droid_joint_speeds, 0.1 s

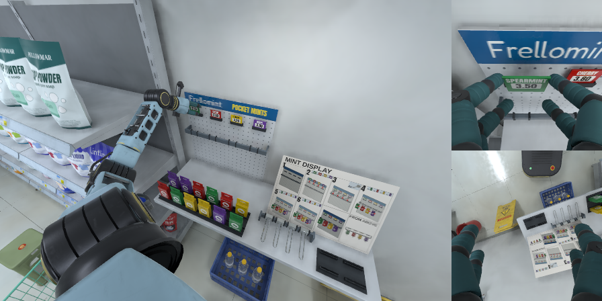R joints -14 146 46 101 -33 94 134, 375 -168 592, 0 0 -100, 0 100 0, 112, tips 19 -66 131, 19 66 131, -19 66 131, -19 -66 131. L joints 3 59 33 79 58 -58 81, 520 695 403, 79 28 -54, 33 -94 1, 52, tips 18 33 131, 19 -35 131, -19 -25 131, -19 28 130. Torso joints 853. Base. Head 45 40. Camera 113 63 762, 54 54 -64, 71 -71 0

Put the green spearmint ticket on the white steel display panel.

[0.00, 0.00, 0.00, 0.00, 0.00, 0.00, 0.00, 0.00, 0.000, 0.000, 0.000, 0.000, 0.000, 0.000, 0.000, 0.000, 0.000, 0.000, 0.000, 0.000, 0.02, 0.01, -0.02, -0.02, 0.00, 0.00, -0.01, 0.67, 0.000, 0.000, 0.000, 0.000, 0.000, 0.000, 0.000, 0.000, 0.000, 0.000, 0.000, 0.000, 0.000, 0.000, 0.000, 0.00, 0.00, 0.00]
